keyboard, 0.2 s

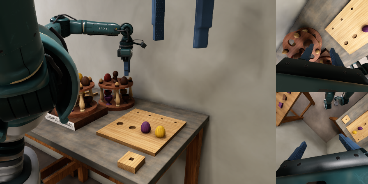R 66 36 390, 0 100 0, -44 0 90, 110. L -57 277 1111, 0 100 1, -7 1 -100, 55. Base. Camera 492, 0 33 94, 100 1 0

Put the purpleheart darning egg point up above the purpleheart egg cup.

L> d15 f1 s44
